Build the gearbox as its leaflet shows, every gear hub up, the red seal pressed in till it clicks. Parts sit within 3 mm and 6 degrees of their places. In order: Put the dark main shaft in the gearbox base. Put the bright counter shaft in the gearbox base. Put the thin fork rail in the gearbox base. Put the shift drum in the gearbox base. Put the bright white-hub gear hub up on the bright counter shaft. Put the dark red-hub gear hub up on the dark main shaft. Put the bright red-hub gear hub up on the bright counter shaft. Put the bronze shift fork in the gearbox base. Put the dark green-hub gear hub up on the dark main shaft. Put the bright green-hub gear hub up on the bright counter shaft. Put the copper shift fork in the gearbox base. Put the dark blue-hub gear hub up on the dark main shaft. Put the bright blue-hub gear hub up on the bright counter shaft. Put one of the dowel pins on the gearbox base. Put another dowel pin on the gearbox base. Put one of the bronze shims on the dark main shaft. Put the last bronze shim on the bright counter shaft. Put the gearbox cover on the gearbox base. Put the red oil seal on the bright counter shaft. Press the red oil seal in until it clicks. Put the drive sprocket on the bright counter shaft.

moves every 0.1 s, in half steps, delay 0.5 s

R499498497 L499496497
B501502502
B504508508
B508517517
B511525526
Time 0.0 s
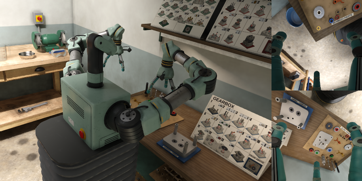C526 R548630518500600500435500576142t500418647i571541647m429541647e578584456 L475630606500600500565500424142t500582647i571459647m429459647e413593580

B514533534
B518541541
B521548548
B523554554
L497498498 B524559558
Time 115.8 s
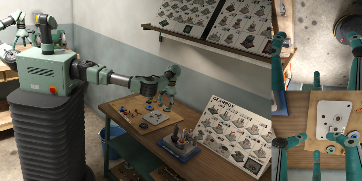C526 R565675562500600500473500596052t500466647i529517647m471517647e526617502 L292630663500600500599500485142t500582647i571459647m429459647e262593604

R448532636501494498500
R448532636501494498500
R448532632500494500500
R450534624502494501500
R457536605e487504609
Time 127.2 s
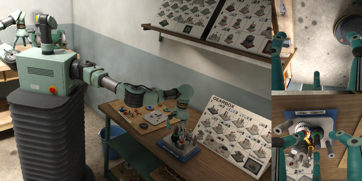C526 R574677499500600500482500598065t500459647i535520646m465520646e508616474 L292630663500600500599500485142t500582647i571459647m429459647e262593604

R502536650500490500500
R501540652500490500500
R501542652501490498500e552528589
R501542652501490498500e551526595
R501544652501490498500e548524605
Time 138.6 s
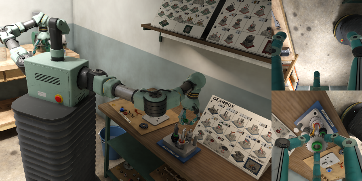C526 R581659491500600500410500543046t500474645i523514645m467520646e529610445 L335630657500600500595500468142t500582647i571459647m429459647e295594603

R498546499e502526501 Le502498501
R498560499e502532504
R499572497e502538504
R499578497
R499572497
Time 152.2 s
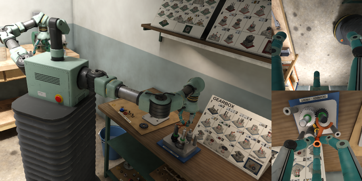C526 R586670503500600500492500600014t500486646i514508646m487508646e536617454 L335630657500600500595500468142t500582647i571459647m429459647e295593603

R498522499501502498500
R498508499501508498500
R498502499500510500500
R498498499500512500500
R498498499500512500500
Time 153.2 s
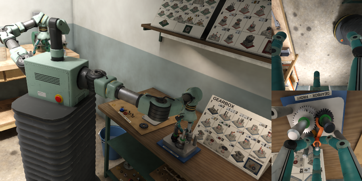C526 R586683503500600500491500600014t500486646i514508646m487507646e536621454 L335630657500600500595500468142t500582647i571459647m429459647e295593603

hold
hold
hold
Rm515493492
hold
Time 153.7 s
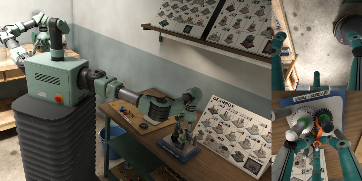C526 R586684503500600500495500600014t500486646i513508646m487507646e536621454 L335630657500600500595500468142t500582647i571459647m429459647e295593603

hold
R498498496500508500500
R498492496500516500500
R499490497i486490491m516492491
R498492499501508498500
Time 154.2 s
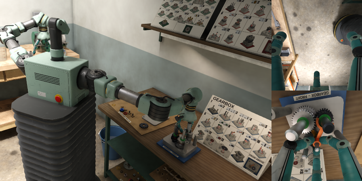C526 R586684503500600500492500600014t500486646i513508646m486507646e536621455 L335630657500600500595500468142t500582647i571459647m429459647e295593603

R498494499501498498500
R498496499501492498500
R498496499500490500500
R498496499500488500500
R498498499500488500500
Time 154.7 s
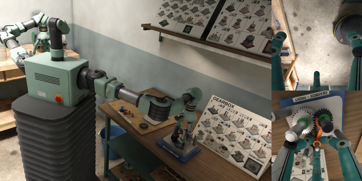C526 R586684503500600500498500600014t500486646i514508646m487508646e536621454 L335630657500600500595500468142t500582647i571459647m429459647e295593603

R498498499500488500500
R497498498500488500500
R497498498500490500500
R497498498500488500500
R499498497500490500500
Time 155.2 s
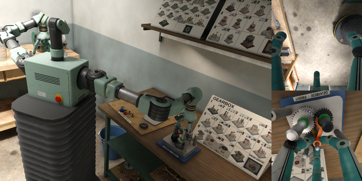C526 R586683503500600500494500600014t500486646i514508646m487508646e536621454 L335630657500600500595500468142t500582647i571459647m429459647e295593603

R499500497500500500500e501508503
R499504497500512500500
R498504499500516500500
hold
hold
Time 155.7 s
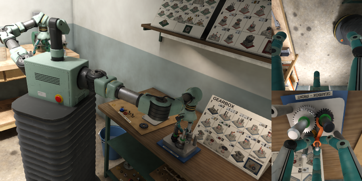C526 R586683503500600500487500599014t500486646i514508646m487508646e536620454 L335630657500600500595500468142t500582647i571459647m429459647e295593603

hold
hold
Rt500511495i487491493m513493493
R498498499500498500500t500505498i494496497m505497497
Rt500499500i501500500m499500500
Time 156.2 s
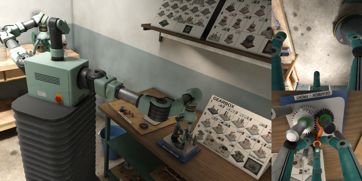C526 R586684503500600500491500600014t500486646i514508646m487508646e536622454 L335630657500600500595500468142t500582647i571459647m429459647e295593603

R498496499500500500500t500498500i501501500m498501500
R498492499t500497500i502502500m498501500
R498484499t500496500i503502500m497502500
R497462498t500489500i509505500m491505500
R497436498t500488500i510505500m490506500
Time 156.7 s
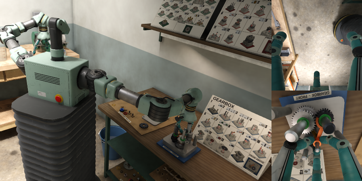C526 R586685503500600500491500600015t500485647i514508646m486508646e536622454 L335630657500600500595500468142t500582647i571459647m429459647e295593603

R498410499
R496398500
R480402514500494500500
R460418532500486500500t500499500e505482508
R433450558500474500500m499500500e505496512
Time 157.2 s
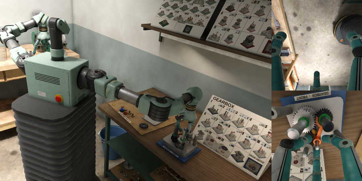C526 R586682503500600500492500600031t500476647i520512646m480511646e536621454 L335630657500600500595500468142t500582647i571459647m429459647e295593603

R413480577500466500500
R400506592500460500500
R394522598500458500500
R391530603500458500500
R392532606502456501500
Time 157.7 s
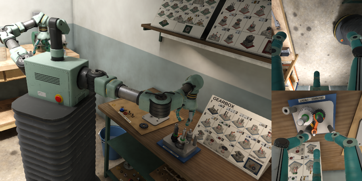C526 R583665506500600500488500599044t500470647i526515646m474515646e536616454 L335630657500600500595500468142t500582647i571459647m429459647e295593603

R391532607501456503500
R392532606501456503500
R392532606501456503500
R392534606502456501500
R390532605502456501500
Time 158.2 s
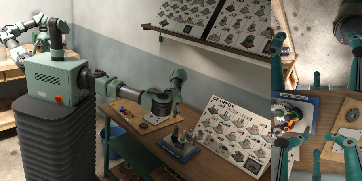C526 R565667524501600500463501593045t500469647i526515646m474515646e538617458 L335630657500600500595500468142t500582647i571459647m429459647e295593603

R388534604502456501500
R386532600502456501500
R384534599502456501500e522494640 Le502500501
R382534595500456500500
R379532591500456500500
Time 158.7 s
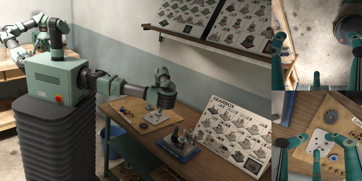C526 R545674545501600500438501578045t500469647i526515646m474515646e545616472 L335630657500600500595500468142t500582647i571459647m429459647e295593603

R377532588500456500500
R374534581502456501500
R375534575502458501500
R378536565501460503500
R395538552501466503500
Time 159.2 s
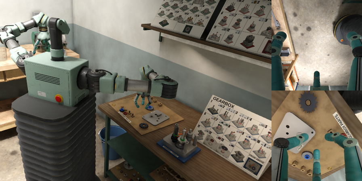C526 R524681564501600500418501557045t500469647i526515646m474515646e550615496 L335630657500600500595500468142t500582647i571459647m429459647e295593603

R415538538502474501500e469520596
R445530523502482501500
hold
hold
hold
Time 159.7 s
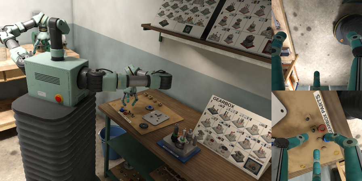C526 R501688579501600500405501533045t500469647i526515646m474515646e548617525 L335630657500600500595500468142t500582647i571459647m429459647e295593603

hold
hold
hold
hold
R502498497
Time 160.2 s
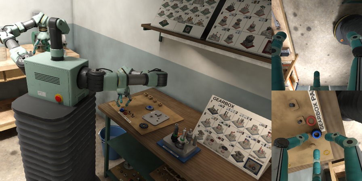C526 R492692584500600500403500523045t500469647i526515646m474515646e544620538 L335630657500600500595500468142t500582647i571459647m429459647e295593603

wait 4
R501514498
R501532498
R500548500
R500552500
R501550498
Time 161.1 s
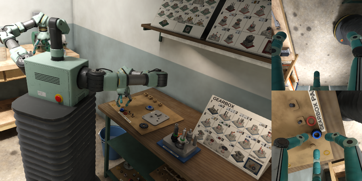C526 R492692584500600500403500523045t500469647i526515646m474515646e544620538 L335630657500600500595500468142t500582647i571459647m429459647e295593603

R501544498
R501530498
R499516497
R499506497
hold
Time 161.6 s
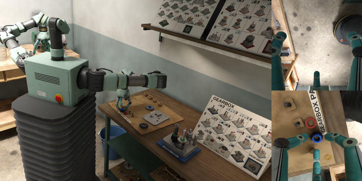C526 R492699584500600500403500523045t500469647i526515646m474515646e543624538 L335630657500600500595500468142t500582647i571459647m429459647e295593603

hold
Rt500504500i497499500m503499500
Rt500505500i496498500m504498500
Rt500505500
Rt500505500i496498500m504498500
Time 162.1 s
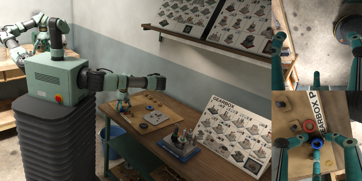C526 R492704584500600500403500523045t500469647i526515646m474515646e543627538 L335630657500600500595500468142t500582647i571459647m429459647e295593603

Rt500505500i496498500m504498500
Rt500505500i496498500m504498500
Rt500505500i496498500m504498500
Rt500505500i496498500m504498500
Rt500502499i499499499m501499499
Rt500506497i493496497m507496497
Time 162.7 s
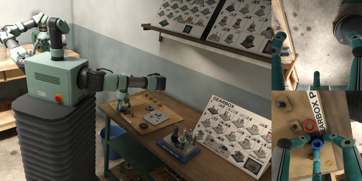C526 R492704584500600500403500523034t500475647i522513646m478513646e543627538 L335630657500600500595500468142t500582647i571459647m429459647e295593603

Rt500511495i487492493m513492493
Rt500514494i484490492m516490492
Rt500513494i484491492m515491492
R501494498
R501486498
R501474498
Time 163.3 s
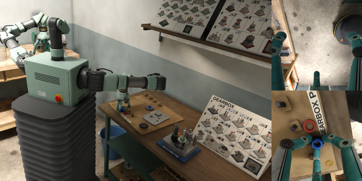C526 R492704584500600500403500523027t500479647i519511646m481511646e543627538 L335630657500600500595500468142t500582647i571459647m429459647e295593603

R499462497
R499454497
R499450497
R501462498
R501476498
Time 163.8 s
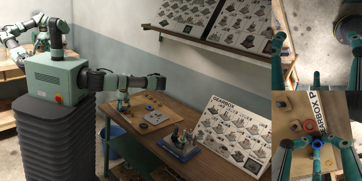C526 R492704584500600500403500523025t500480646i518511646m482510646e543627538 L335630657500600500595500468142t500582647i571459647m429459647e295593603

hold
hold
Ri485490492
hold
R502494497
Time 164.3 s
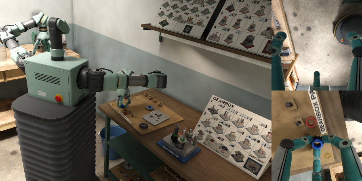C526 R492696584500600501403500523025t500480646i518511646m482510646e543623538 L335630657500600500595500468142t500582647i571459647m429459647e295593603

R517476494500496500500
R539456486500492500500
R566444474500484500500
R592444459500478500500
R609450441500472500500
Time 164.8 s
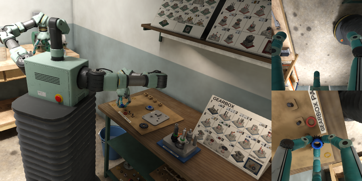C526 R492695584500600500403500523025t500480646i518511646m482511646e544623538 L335630657500600500595500468142t500582647i571459647m429459647e295593603

R617454427500470500500
R615458415500468500500
R610460404498468499500
R602460393498468499500
R595460386498466499500
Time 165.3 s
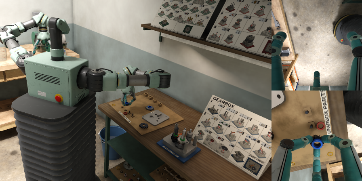C526 R502688580500600500401500515025t500480646i518511646m482511646e547618529 L335630657500600500595500468142t500582647i571459647m429459647e295593603

R589460380500466500500
R584460377500466500500
R578460374500466500500
R577460373498466499500e455530367
R575460372498466499500
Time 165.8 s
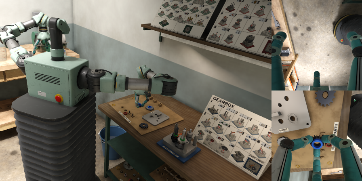C526 R521681566500600500400500496025t500480646i518511646m482511646e550614502 L335630657500600500595500468142t500582647i571459647m429459647e295593603

R575462372498466499500
R577462373498466499500
R581460374498466499500
R585460378498466499500
R591460384498466499500e457480435
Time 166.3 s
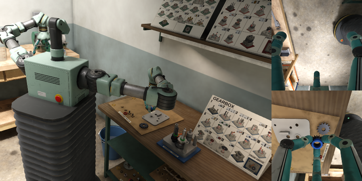C526 R539673540500600500404500473025t500480646i518511646m482511646e545617472 L335630657500600500595500468142t500582647i571459647m429459647e295593603

R595462393500466500500e470476457
R595468405500468500500
R588480422500472500500
R575494440498478499500
R551500460
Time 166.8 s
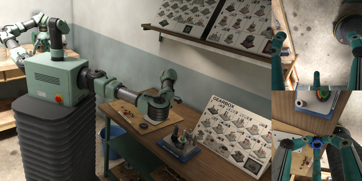C526 R554666517500600500412500453025t500480646i518511646m482511646e534619452 L335630657500600500595500468142t500582647i571459647m429459647e295593603

R528500479499492497500
hold
hold
hold
hold
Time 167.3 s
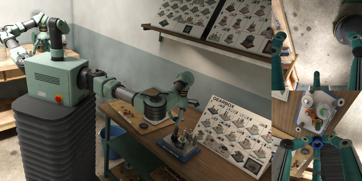C526 R571662501499600500422499437025t500480646i518511646m482511646e530614446 L335630657500600500595500468142t500582647i571459647m429459647e295593603

hold
hold
R496496500
hold
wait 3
R498522499
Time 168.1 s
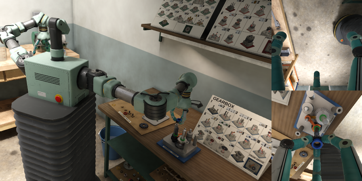C526 R574662500500600500424500435025t500480646i518511646m482511646e530614446 L335630657500600500595500468142t500582647i571459647m429459647e295593603

R498544499t500512495i485489492m515492492e502522501 Le502498501
R498552499e502526504
R498548499
R498540499
R498538499
R498546499
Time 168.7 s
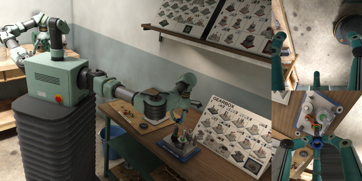C526 R574664500500600500424500435025t500480646i518511646m482511646e530614446 L335630657500600500595500468142t500582647i571459647m429459647e295593603

R498554499
R498558499
R498552499i484492492e501522503
R498536499
Rm513491493
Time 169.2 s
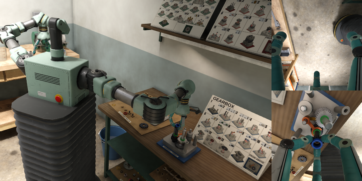C526 R574673500500600500424500435025t500480646i519510646m483511646e529618445 L335630657500600500595500468142t500582647i571459647m429459647e295593603

hold
hold
hold
Rt500509496i488493494m511493495
R498498499500498500500t500503499i496497499m504498499
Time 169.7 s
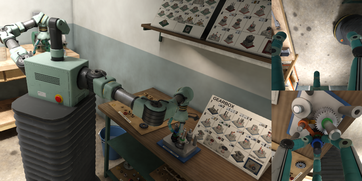C526 R574683500500600500424500435025t500480646i519510646m483511646e529621445 L335630657500600500595500468142t500582647i571459647m429459647e295593603

Rt500499500i501500500m499500500
R498496499500500500500t500498500i502501500m498501500
R498492499t500497500i503502500m497501500
R498484499t500496500i503502500m497502500
R498462499t500488500i510506500m490506500
R499434497t500481500i516510500m483510500
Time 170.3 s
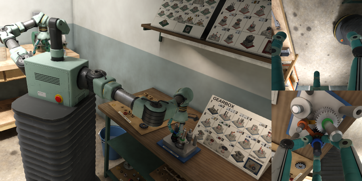C526 R574684500500600500424500435026t500480647i519510646m482511646e529622445 L335630657500600500595500468142t500582647i571459647m429459647e295593603

R499410497t500483500i515509500e503470502
R496396502m490506500e508468507
R488404528500502500500
R480422558500504500500m498501500
R469460593500506500500
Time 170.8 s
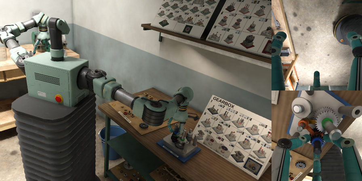C526 R574682500500600500424500435038t500473647i524513647m477513646e529621445 L335630657500600500595500468142t500582647i571459647m429459647e295593603

R461496618499508502500
R455522636499510502500
R454534642500510500500
R454538645500510500500
R452538646502510501500
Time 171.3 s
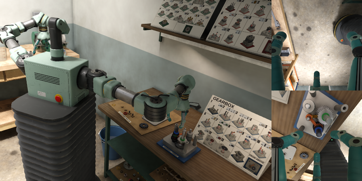C526 R573665503501600500423500436072t500456647i538522647m462522646e531616447 L335630656500600500595500468142t500582647i571459647m429459647e295593603

R452540646502510501500
R452540646502510501500
R453542644500510500500
R453542644501510498500
R453542644501510498500
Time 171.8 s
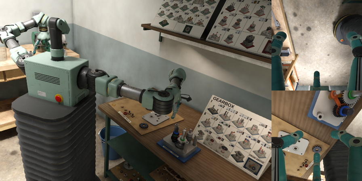C526 R565668528500600499420500440072t500456647i538522647m462522646e541616462 L335630657500600500595500468142t500582647i571459647m429459647e295593603

R453542644503512499500e513504647 Le503498502
R452542646502510501500e505504649
R453542644502510501500
R455542640503510499500
R456542630501510498500
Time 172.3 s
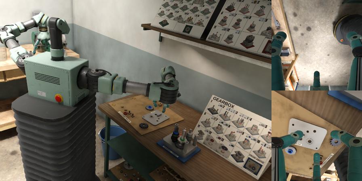C526 R557676556500600499416499446072t500456647i538522647m462522646e549615486 L335630657500600500595500468142t500582647i571459647m429459647e295593603

R463544610501508498500
R470544587501506498500
R481532556
R490518529
hold
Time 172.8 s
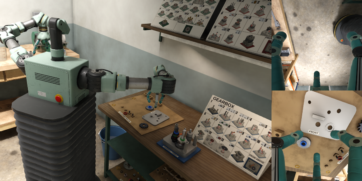C526 R548685583500600499413499452072t500456647i538522647m462522646e550616514 L335630657500600500595500468142t500582647i571459647m429459647e295593603

R497500501502500501500
hold
hold
R501516498
R499532497
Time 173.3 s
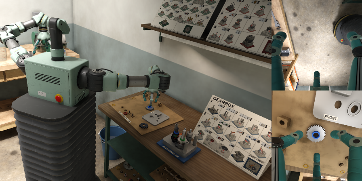C526 R543692600500600499411500455072t500456647i538522647m462522646e546620530 L335630657500600500595500468142t500582647i571459647m429459647e295593602

R499548497
R499552497
R498550499
R498544499
R498530499
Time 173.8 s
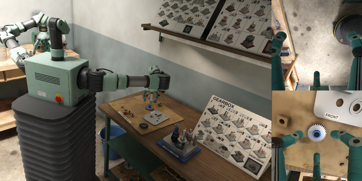C526 R543693600500600500411500455072t500456647i538522647m462522646e546621531 L335630657500600500595500468142t500582647i571459647m429459647e295593602

hold
hold
hold
hold
Rt500505500i496498500m504497500
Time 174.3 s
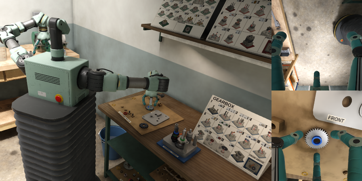C526 R543701600500600500411500455072t500456647i538522647m462522646e545626532 L335630657500600500595500468142t500582647i571459647m429459647e295593602

R499500497
Rt500505500
Rt500506500i496498500m504498500
Rt500506500i496497500m504498500
Rt500506500i496497500m504498500
Rt500501499i496497500m504498500
